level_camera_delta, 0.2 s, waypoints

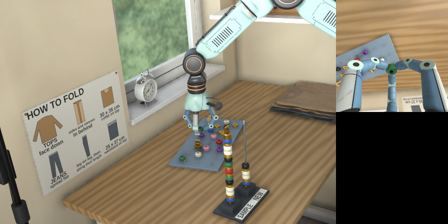R 41 669 1341, 0 100 0, -96 0 -26, 18, tips 0 -18 132, 14 8 132, -15 9 132. Base. Camera 817, -4 40 92, 99 10 0

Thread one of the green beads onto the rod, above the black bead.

R521456472500481499485t500502499i495498497m505497497 B500500500
